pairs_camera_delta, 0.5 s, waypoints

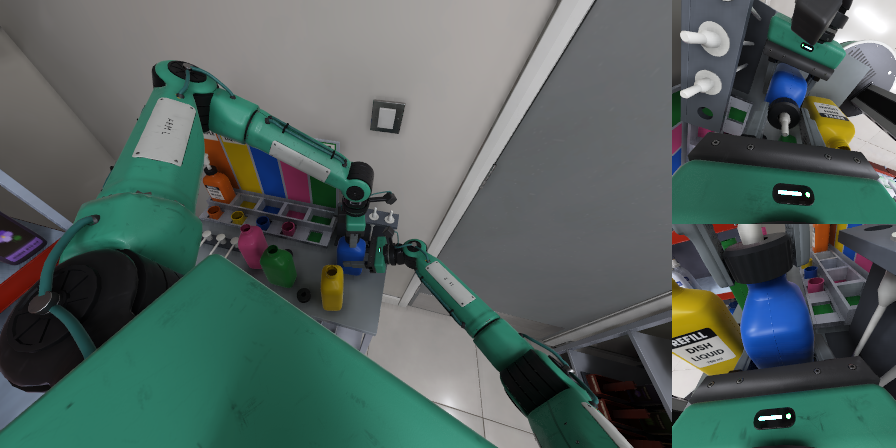R 42 101 772, -93 5 36, 20 -75 63, 62. L 50 37 695, 0 65 76, -1 76 -65, 44. Base. Camera 740, 0 -65 -76

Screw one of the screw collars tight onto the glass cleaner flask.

R: position x=+0 y=+0 z=-1 rotation rx=+0.1 ry=-0.2 rz=+0.1 grip=-5 | L: position x=+0 y=+0 z=+0 rotation rx=+0.2 ry=+37.6 rz=+43.9 grip=-5 | base forward=+0 left=+0 turn_left=+0.0
